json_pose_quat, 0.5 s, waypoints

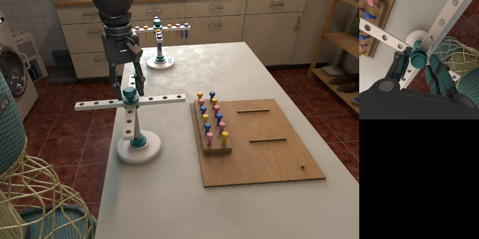R 537 -2 223, 0 0 -100, -97 -26 0, 45. Base. Camera 624 -602 573, 6 78 -62, 99 -10 -2
{"arm": {"position": [0.537, -0.002, 0.223], "rotation": [0.000, 0.794, -0.608, 0.001], "gripper": 0.045}, "base": [0.000, 0.000, 0.000]}

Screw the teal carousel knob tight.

{"arm": {"position": [0.537, -0.003, 0.224], "rotation": [0.000, 0.891, -0.454, 0.001]}}
